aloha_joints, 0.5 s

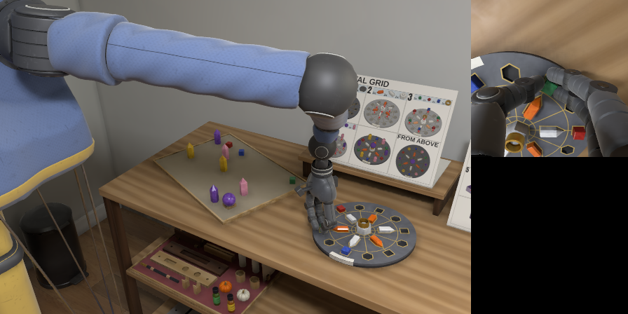R joints 76 64 -110 98 -59 -10 58, 636 -526 39, 0 0 -100, 44 90 0, 7, tips 0 -19 177, 15 5 176, -15 16 178. Torso joints 900. Base. Camera -411 -1238 981, 62 62 -48, 68 -73 -7
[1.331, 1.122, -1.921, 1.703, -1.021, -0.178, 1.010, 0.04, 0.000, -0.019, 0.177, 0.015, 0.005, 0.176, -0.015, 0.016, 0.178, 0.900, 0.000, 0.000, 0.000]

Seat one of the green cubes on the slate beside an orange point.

[1.328, 1.118, -1.921, 1.698, -1.023, -0.176, 1.009, 0.00, 0.000, -0.012, 0.174, 0.015, 0.005, 0.175, -0.015, 0.007, 0.175, 0.900, 0.000, 0.000, 0.000]
